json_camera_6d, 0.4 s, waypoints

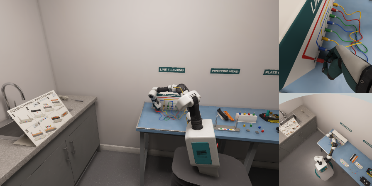R 181 167 1600, -26 59 77, 89 46 -6, 0, tips 17 37 106, 19 54 108, 6 45 63, -10 43 56, -22 42 51. Base. Camera 746, 0 -94 -34
{"arm": {"position": [0.181, 0.167, 1.600], "rotation": [0.383, -0.666, 0.640, 0.887, 0.458, -0.055], "gripper": 0.000, "thumb": [0.017, 0.037, 0.106], "index": [0.019, 0.054, 0.108], "middle": [0.006, 0.045, 0.063], "ring": [-0.010, 0.043, 0.056], "little": [-0.022, 0.042, 0.051]}, "base": [0.000, 0.000, 0.000]}

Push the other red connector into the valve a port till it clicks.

{"arm": {"position": [0.180, 0.162, 1.610], "rotation": [0.385, -0.693, 0.610, 0.890, 0.453, -0.047], "gripper": 0.000, "thumb": [0.018, 0.043, 0.104], "index": [0.020, 0.047, 0.105], "middle": [0.006, 0.045, 0.063], "ring": [-0.010, 0.043, 0.056], "little": [-0.021, 0.041, 0.052]}, "base": [0.000, 0.000, 0.001]}
